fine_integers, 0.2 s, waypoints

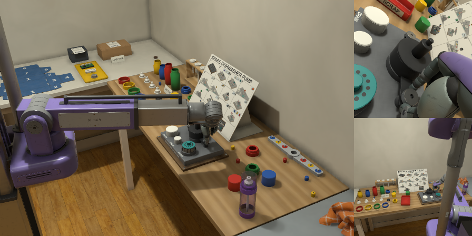R 690 -15 915, -1 1 -100, 23 97 0, 7, tips 15 29 122, 15 65 123, 6 36 85, -8 31 77, -18 32 69. Base. Camera 207 -1366 1856, 22 84 -50, 96 -28 -5
69049,-1492,91502,-3566,-31090,-67,671,1490,2872,12165,1542,6513,12255,608,3571,8534,-847,3134,7724,-1800,3176,6905,0,0,0

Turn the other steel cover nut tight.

69037,-1539,91500,-6395,-30629,-74,0,1576,3697,11921,1638,5765,12069,608,3371,8134,-847,3034,7324,-1600,3077,6505,-9,7,2
